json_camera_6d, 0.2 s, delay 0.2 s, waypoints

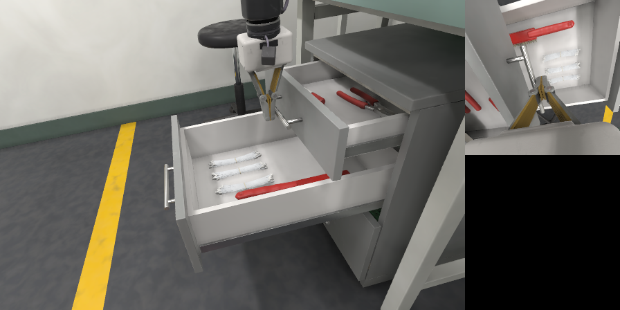R 85 -99 638, 14 76 64, -97 24 -8, 0. Camera 510, -12 -80 -59
{"arm": {"position": [0.085, -0.099, 0.638], "rotation": [0.208, 0.606, -0.768, -0.968, 0.237, -0.075], "gripper": 0.000}}

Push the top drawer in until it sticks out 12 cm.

{"arm": {"position": [0.066, -0.096, 0.637], "rotation": [0.206, 0.613, -0.763, -0.970, 0.228, -0.079], "gripper": 0.001}}
